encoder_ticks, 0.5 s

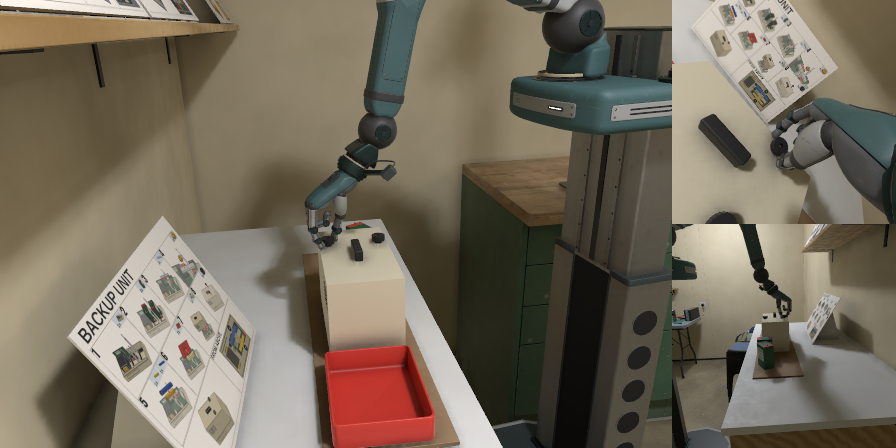R joints 0 55 113 -25 -2, 585 18 183, 0 -2 -100, 100 4 0, 7, tips 1 32 125, 28 64 126, 7 44 69. Torso joints 952. Camera 785 1007 587, -20 -92 -35, -97 23 -5
2043,2673,3331,1766,2025,7,1,32,125,28,64,126,7,44,69,952

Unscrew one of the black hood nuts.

2043,2673,3331,1766,2025,0,16,42,122,17,53,122,7,44,68,952
